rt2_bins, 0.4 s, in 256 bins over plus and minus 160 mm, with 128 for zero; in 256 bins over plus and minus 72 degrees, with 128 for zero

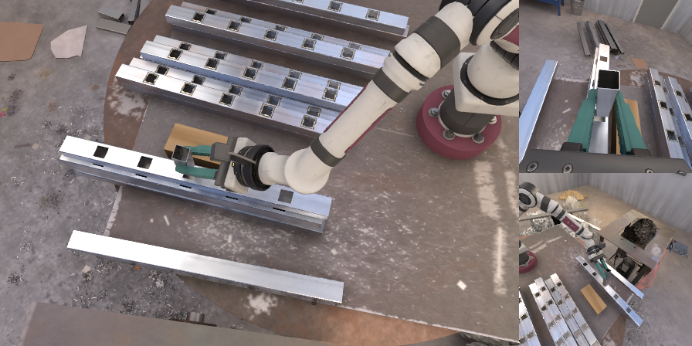R 238 -545 190, -21 -85 -49, -97 14 17, 24. Camera 513 -358 815, -39 -8 -92, -13 99 -3

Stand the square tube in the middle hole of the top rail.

0 128 129 122 129 129 128 254
